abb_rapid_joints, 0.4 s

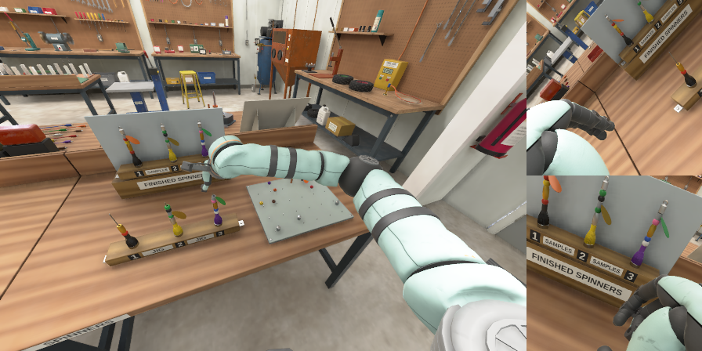R joints 83 43 -63 101 73 -83 118, 576 -10 184, 6 41 -91, 99 -14 0, 14, tips 14 21 90, 14 58 92, 6 36 62. L joints -35 84 81 132 131 -105 64, 308 401 318, 0 0 -100, -100 0 0, 81, tips 13 10 103, 18 -89 104, 3 -90 105. Torso joints 227. Base. Head -20 32. Camera 153 -29 550, 72 -29 -63, -34 -94 5
T_ROB_R: MoveAbsJ [82.8,43.2,-62.6,100.6,73.2,-82.7,117.7], vmax, fine, tool0;
T_ROB_R: g_MoveTo 13.8;
T_ROB_R: Set_thumb [14.3,20.9,90.2];
T_ROB_R: Set_index [14.2,58.2,91.8];
T_ROB_R: Set_middle [5.7,36.4,61.9];
T_ROB_L: MoveAbsJ [-35.3,83.8,80.5,132.4,130.7,-104.8,64.4], vmax, fine, tool0;
T_ROB_L: g_MoveTo 80.6;
T_ROB_L: Set_thumb [12.7,10.3,103.3];
T_ROB_L: Set_index [17.8,-89.0,104.3];
T_ROB_L: Set_middle [3.5,-89.5,105.3];
Set_torso [227.0];
Set_base [0.0,0.0,0.0];
Set_head [-20.2,31.6];

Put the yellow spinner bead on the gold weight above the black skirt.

T_ROB_R: MoveAbsJ [73.2,52.4,-62.2,105.0,65.8,-79.1,120.6], vmax, fine, tool0;
T_ROB_R: g_MoveTo 13.7;
T_ROB_R: Set_thumb [14.4,20.9,90.2];
T_ROB_R: Set_index [14.2,57.4,91.8];
T_ROB_R: Set_middle [5.7,36.3,61.2];
T_ROB_L: MoveAbsJ [-35.3,83.7,80.5,132.4,130.6,-104.8,64.3], vmax, fine, tool0;
Set_base [-0.1,0.0,0.0];
